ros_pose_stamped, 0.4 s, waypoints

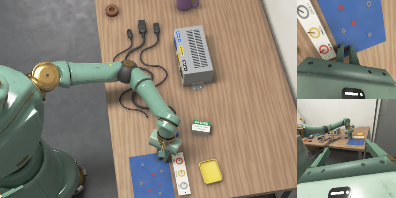R 415 -109 1019, 27 96 -7, 96 -26 5, 110. L 581 366 818, 7 -25 -97, -96 -29 1, 15. Camera 1078 -168 2593, -35 34 -87, 74 67 -3
right_pose: {position: {x: 0.4152, y: -0.1093, z: 1.0189}, orientation: {x: -0.571, y: -0.457, z: -0.553, w: 0.400}}
right_gripper: {position: 0.1100}
left_pose: {position: {x: 0.5812, y: 0.3658, z: 0.8180}, orientation: {x: 0.796, y: -0.591, z: 0.103, w: 0.080}}
left_gripper: {position: 0.0154}

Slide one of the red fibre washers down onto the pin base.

right_pose: {position: {x: 0.4147, y: -0.1088, z: 1.0189}, orientation: {x: -0.571, y: -0.457, z: -0.553, w: 0.400}}
left_pose: {position: {x: 0.5809, y: 0.3654, z: 0.8156}, orientation: {x: 0.796, y: -0.591, z: 0.106, w: 0.080}}
left_gripper: {position: 0.0125}
